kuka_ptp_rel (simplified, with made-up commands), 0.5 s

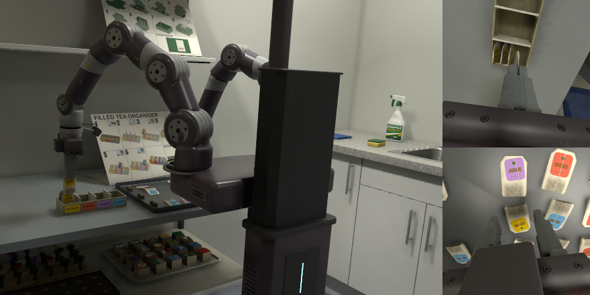R joints -18 26 32 97 -5 16 18, 443 -70 61, 14 2 -99, 9 -100 -1, 50. L joints 29 26 22 94 3 35 58, 430 389 126, 6 0 -100, -100 0 -6, 1. Torso joints 694. Base. Camera -887 774 475, 79 -58 -18, -58 -81 5

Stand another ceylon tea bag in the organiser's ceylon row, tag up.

R: PTP_REL {A1 -0.17, A2 5.39, A3 2.49, A4 -3.44, A5 -4.37, A6 -4.34, A7 4.18}
L: PTP_REL {A1 0.25, A2 5.50, A3 3.37, A4 -1.60, A5 1.23, A6 -7.72, A7 -1.59}
L: GRIP(0.0)
